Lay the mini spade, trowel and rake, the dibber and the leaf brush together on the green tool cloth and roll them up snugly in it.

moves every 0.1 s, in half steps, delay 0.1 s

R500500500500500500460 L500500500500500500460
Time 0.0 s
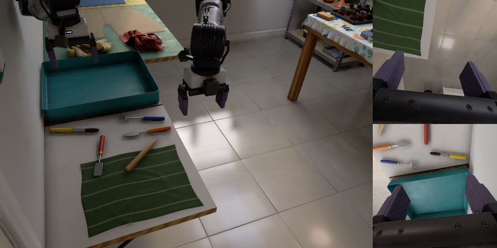C540 R424598432500600500407500464094e378578494 L511613406500600500593500536094e518570487

R512506504500500500460 L504502518500508500460
R530516513500500500460 L509506545500522500460
R552532530 L517512573500536500460
R569542545500498500460 L520514589500546500463
R572548560500490500460 L522516600500550500500
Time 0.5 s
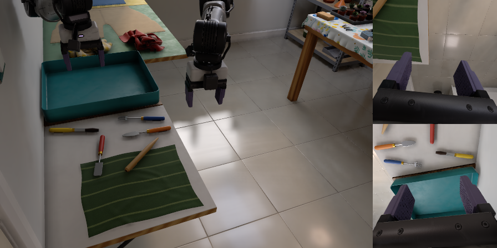C540 R433604437500600500407500464068e383579498 L514615419500600500599500513063e524575500

R564550574500482500468 L522516603500552500500
R554552584500476500500 L522516603502552501500
R547550589498476499500 L522516600502552501500
R545548593500476497500 L522516600500552500500
R543548596501474498500 L520516601500552500500
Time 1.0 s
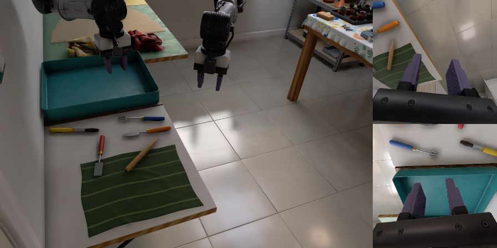C540 R448617459500600500416500446036e384577510 L519619446500600499594500466044e539578525

R541548594500474500500 L520516601503552500500
R542548593500476500500 L524516599501552498500
R541548594500476500500 L523516601500552500500
R542546593500476500500 L522516603502550501500
R538542582501478498500 L522514600502550501500
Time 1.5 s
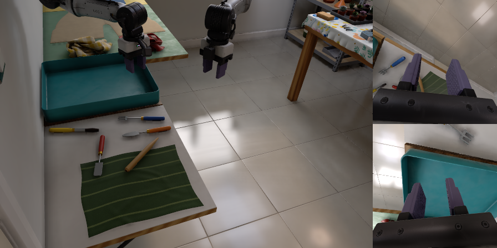C540 R459630484499600500430499429036e385575519 L525623473500600500568500427044e557570548

R533534568501482498500 L523514601500552500500
R520522543500488500500 L522514600500552500500
R510510520 L520516601500552500500
R500502503 L519514590500546500500
L517512576500538500500
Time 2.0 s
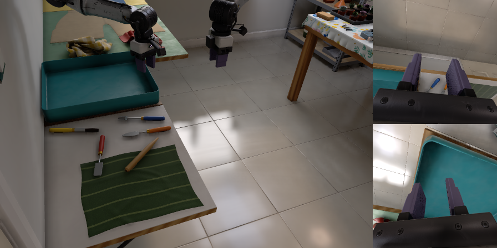C540 R463635494500600500437500423036e388575521 L530627499501600500528500404044e572555564

L511506549502526501500
L505502524
hold
L500502500500500500500
hold
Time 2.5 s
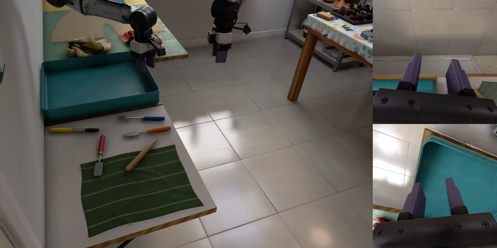C540 R463635494500600500437500423036e388575521 L532628505500600500516500401044e575550567

hold
B501500498
B503500492
R500500500 B507500485
B511500476
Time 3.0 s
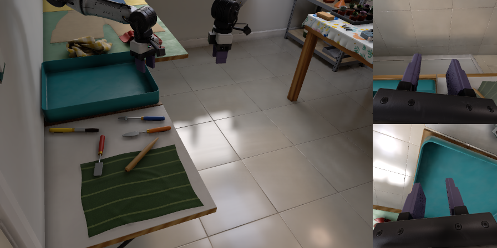C540 R463635493500600500435500424036e388575522 L532628503500600500514500401044e577550563

B515500468
B519501461
B522502454
L501498498 B526503447
B529504441
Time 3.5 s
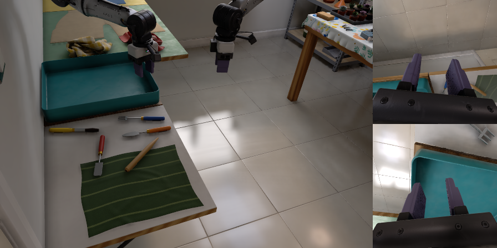C540 R463635483500600500424500435036e393575522 L532628482500600500499500400044e586550535

B533505436
B536508430
B538511426
B541513422
B543517419
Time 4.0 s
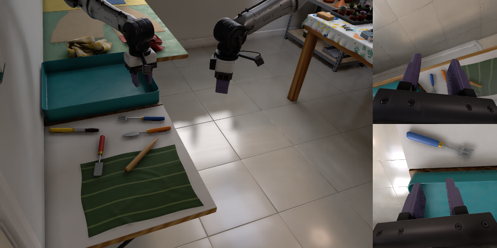C540 R463635465500600500410500456036e405575521 L529628446500600500474500404044e595550483

B543521416
B543523415
B542525414
B540529414
B538531414
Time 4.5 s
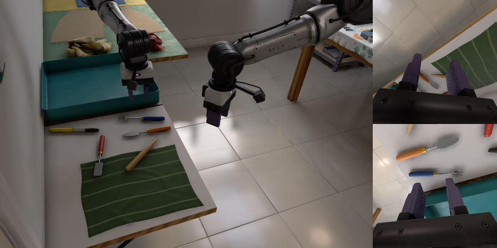C540 R463635443500600500401500486036e426575514 L521628405500600500445500416044e595550420

B535532416
B532534418
B528534421
B525533425
B521532428
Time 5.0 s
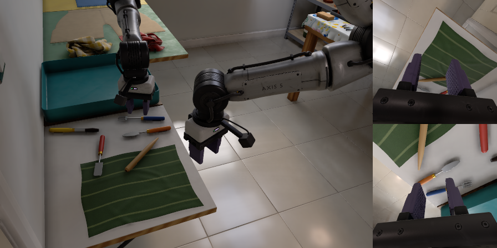C540 R465635425500600500401500515036e451575505 L510628372500600500423500436044e585550365

B518531433
B514528439
B511525445
B509522451
B507519458
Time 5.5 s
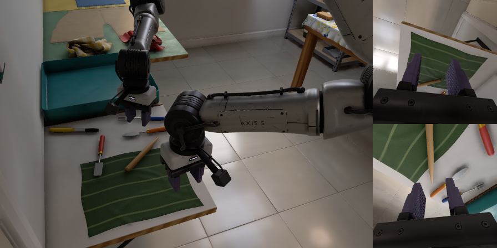C540 R467635415500600500407500537036e470575496 L499628353500600500411500454044e571550331

B505516466
B504512473
B502508481
B501505489
hold
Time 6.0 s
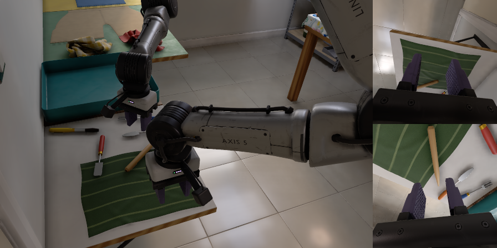C540 R468635412500600500411500545036e478575492 L494628347500600500407500463044e564550318

hold
hold
hold
hold
R498520499
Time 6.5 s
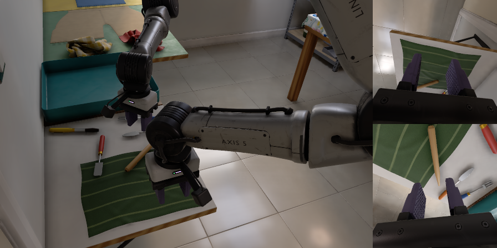C540 R468635412500600500411500545036e478575491 L494628347500600500407500462044e564550318

R497542498500502500500
R492562497500504500500
R492572497500506500500
R494566498
R497550498
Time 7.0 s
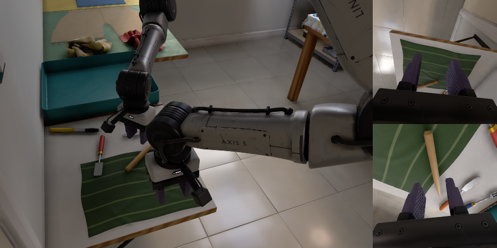C540 R467651411500600501412500548036e476576487 L494628347500600500407500463044e564550318

R497526498498502499500
hold
hold
R502500501
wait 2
R500518497
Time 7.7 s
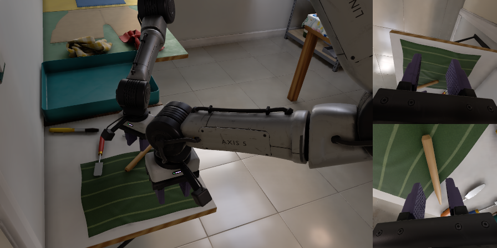C540 R466654411500600500413500548036e476577486 L494628347500600500407500463044e564550318

R499538494
R498548493
R499548494
R500542497
R501534498500500500464
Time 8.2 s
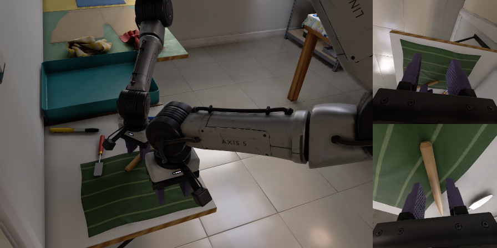C540 R466664410500600500413500548036e473578480 L494628347500600500407500463044e564550318

R500520500
hold
hold
hold
hold
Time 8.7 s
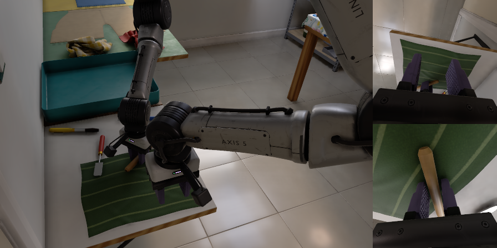C540 R466668409500600500413500548016e473579479 L494628347500600500407500463044e564550318

hold
hold
R500498500
R500484500
R500470500
R500466500
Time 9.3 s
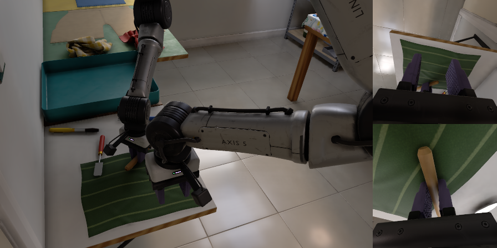C540 R466665410500600500412500548015e474578480 L494628347500600500407500463044e564550318

R500468500
R500480500
hold
hold
R501498476499480502500
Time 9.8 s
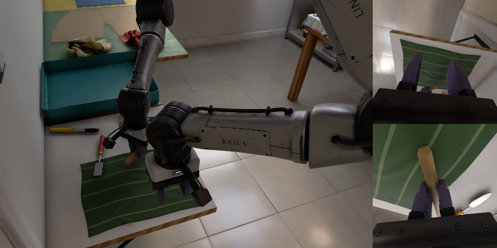C540 R467660410500600500412500548015e475578482 L494628347500600500407500463044e564550318

R502494448499456502500
R503492424500436500500
R505492415501426498500
R504490412500422500500
R503496417500426500500
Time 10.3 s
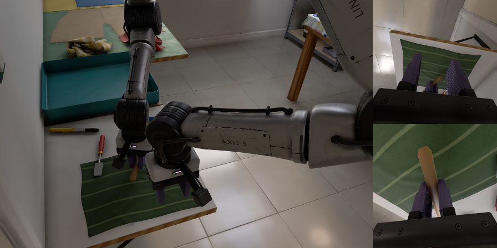C540 R468659391500600500400500494015e464581467 L494628347500600500407500463044e564550318

R503518440500444500500
R502540464500468500500
R503544487500486500500
R501536496500496500514
R500520500498500499506
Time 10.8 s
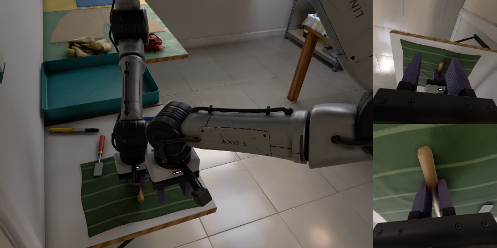C540 R468667382500600500406500466015e460580453 L494628347500600500407500463044e564550318

hold
hold
hold
hold
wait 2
R500480500
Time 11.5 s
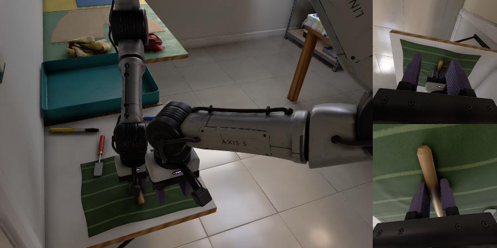C540 R468667382500600499406500466021e460580453 L494628347500600500407500463044e564550318

R499458502500502500515
R490440510500508500500
R477436520502518501500
R454456540502536501500e491504558
R433482557500554500500
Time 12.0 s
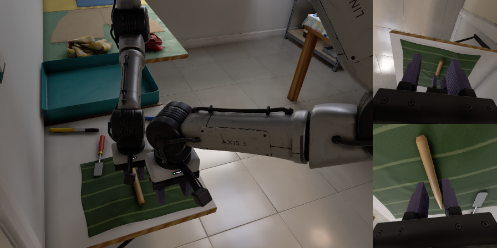C540 R465655385500600500403500475035e459581464 L494628347500600500407500463044e564550318

R419498569500564500500
R420502572501566498500
R421502570500564500500
R419502569500564500500
R421502570500564500500
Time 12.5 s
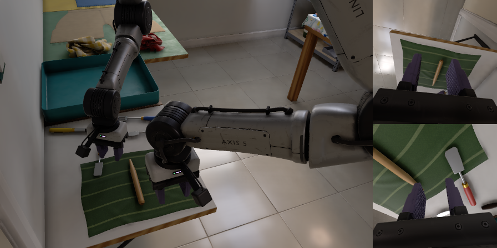C540 R444654403500600500405500532036e459580480 L494628347500600500407500463044e564550318

R421500570500564500500
R419500569502564501500
R419502569502564501500
R420502568500564500500
R422500569500564500500
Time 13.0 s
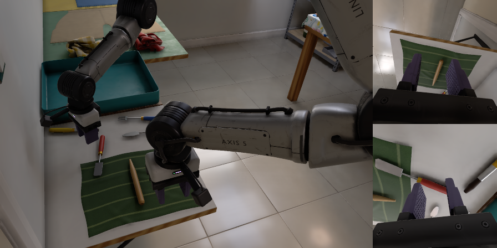C540 R423654421500600500439500579036e460579488 L494628347500600500407500463044e564550318

R419500569500564500500
R423500567502562501500
R435500558502552501500
R449500544500542500500
R471500525500524500500
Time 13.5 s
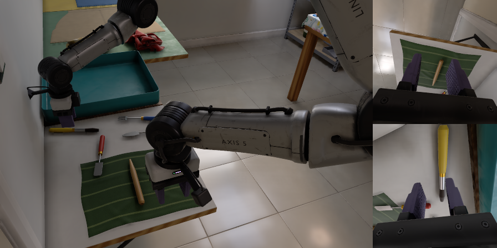C540 R404654437500600500488500599036e459579489 L494628347500600500407500463044e564550318

hold
hold
hold
R502518497
R506538495500502500500
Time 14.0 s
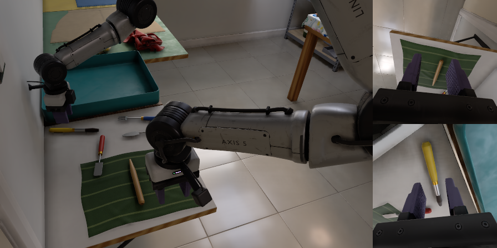C540 R401654439500600500495500600036e459579489 L494628347500600500407500463044e564550318

R508548493
R505548494499502502500
R502542497
R503534500500500500464
R500520500
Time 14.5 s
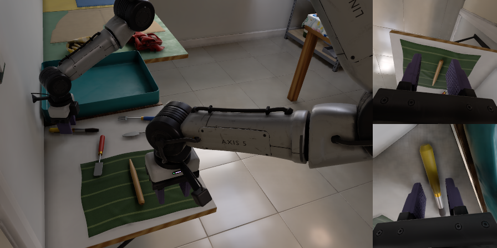C540 R403666438500600500496500600036e457580484 L494628347500600500407500463044e564550318

hold
hold
hold
hold
hold
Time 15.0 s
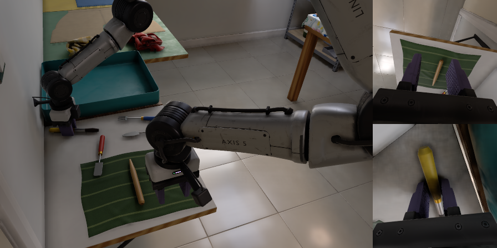C540 R403668438500600500496500600016e457580484 L494628347500600500407500463044e564550318

hold
R500498500
R500486500
R500472500
R500464500
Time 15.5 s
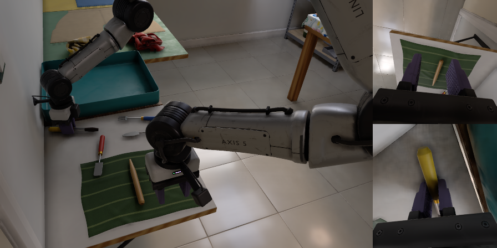C540 R403665438500600500496500600015e458580485 L494628347500600500407500463044e564550318

R500466500
R500480500
hold
hold
Re492500507
R498500499e475496526
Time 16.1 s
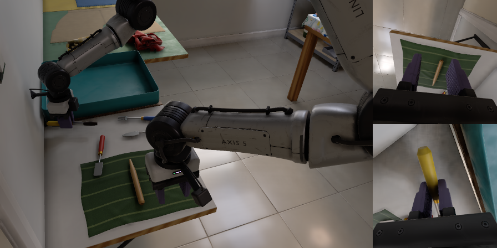C540 R403661438500600500496500600015e459579487 L494628347500600500407500463044e564550318

Re456492542
Re445490546
Re440486545
Re437484540
Re436482534
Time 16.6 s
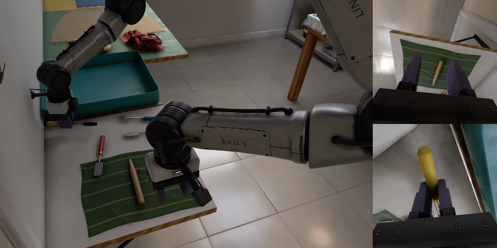C540 R403661438500600500496500600015e445576497 L494628347500600500407500463044e564550318

R500500500e437482530
Re436480524
Re435478518
Re436478514
R508500496500504500500e451484508
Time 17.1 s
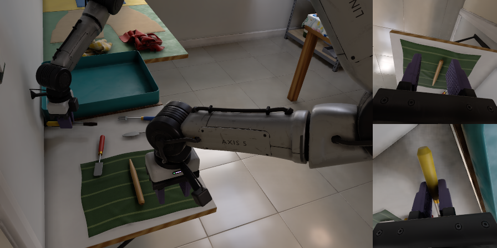C540 R403661438500600500496500600015e428571503 L494628347500600500407500463044e564550318

R532498482500516500500e492500497
R558496464500528500500e532516484
R583498448498540499500
R593496441500546500500
R596496440500548500500
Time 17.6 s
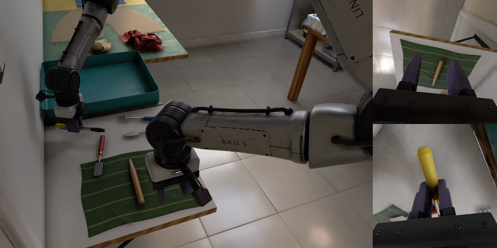C540 R416660430500600500519500598015e437575498 L494628347500600500407500463044e564550318

R597496439500550500500
R597496439500550500500e588518451
R597496439500550500500e587512449
R597496439500550500500e590506445
R597496439500548500500e592500442
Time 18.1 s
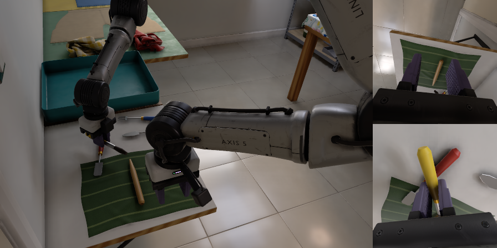C540 R441659414500600500560500580015e460579486 L494628347500600500407500463044e564550318

R599494437500548500500e591496441
R596494440500548500500e586490440
R596496440500550500500e585484439
R590504445500546500500e572480436
R568526457500534500500e531490446
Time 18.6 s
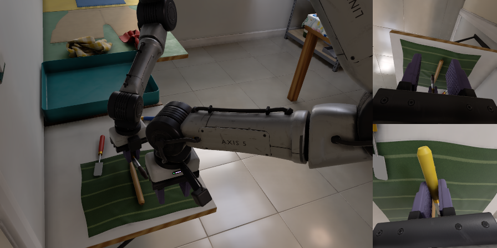C540 R467658398500600500589500545015e483576469 L494628347500600500407500463044e564550318

R541546473500520500500e490502460
R513548490e474508472
R504534498498502499514e473508486
R500518500500500500506e482504497
R499506502500500500500e493502500
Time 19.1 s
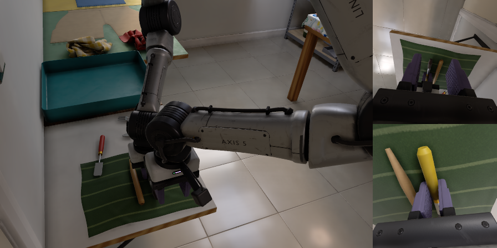C540 R475668394500600500594500533015e479578462 L494628347500600500407500463044e564550318

hold
hold
hold
hold
hold
R500476500
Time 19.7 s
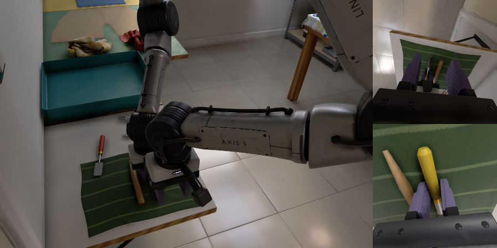C540 R475668394500600500594500533021e479577462 L494628347500600500407500463044e564550318

R496452502500500500515
R483438512500502500500
R462436524500506500500e502500550
R436456541500510500500e484504553
R413484554500512500500e470506552
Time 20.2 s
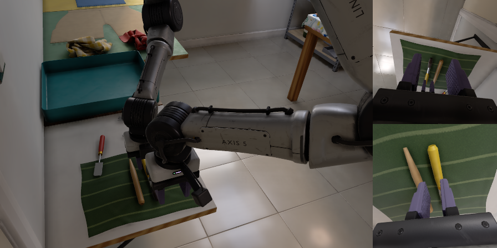C540 R470655397500600500595500531027e480577473 L494628347500600500407500463044e564550318

R401500563502514501500e462506549
R400500562502516501500e460506545
R403500561500516500500e459504544
R408500558500514500500e460502540
R421500548500510500500
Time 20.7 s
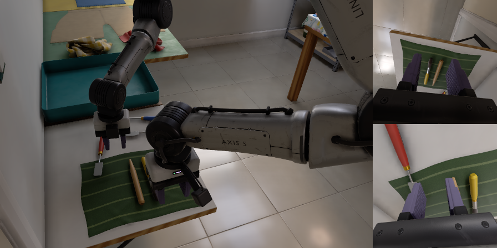C540 R445654412500600500598500518036e470578485 L494628347500600500407500463044e564550318

R439500537500508500500
R467500520
R490500507
hold
hold
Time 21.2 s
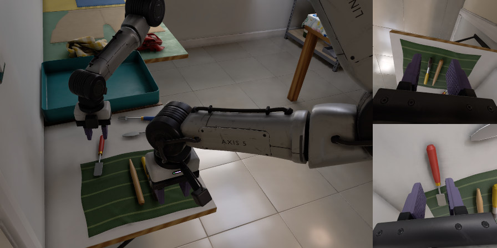C540 R434654419500600500599500513036e466578488 L494628347500600500407500463044e564550318

R501518498500502500500
R502538497
R502548494500502500500
R502548497
R501542498e487504485
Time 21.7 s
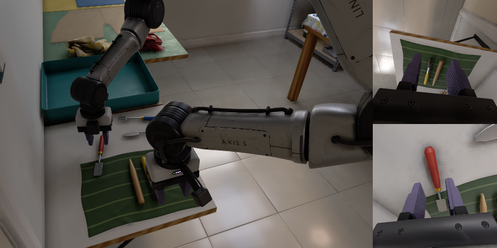C540 R434662418500600500599500512036e466579484 L494628347500600500407500463044e564550318

R500534500500500500464
R500520500
hold
R500500500
hold
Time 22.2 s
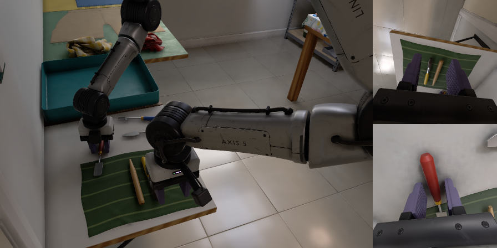C540 R434668418500600500599500512023e464580482 L494628347500600500407500463044e564550318

hold
hold
hold
R500498500
R500484500
R500470500
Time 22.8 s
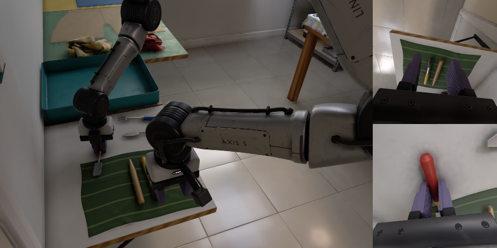C540 R434667418500600500599500512015e464580482 L494628347500600500407500463044e564550318

R500466500
R500468500
R500480500
hold
hold
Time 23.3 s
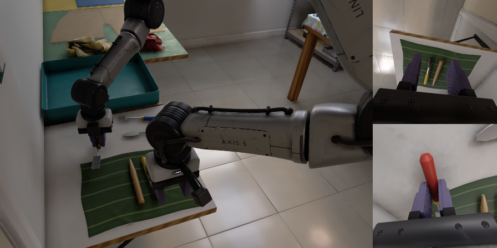C540 R434660418500600500599500512015e466579485 L494628347500600500407500463044e564550318

R517498488500498500500
R538496474499494502500e514500488
R563496458500490500500e521500479
R573496450500486500500e528500471
R580494445500484500500e532498464
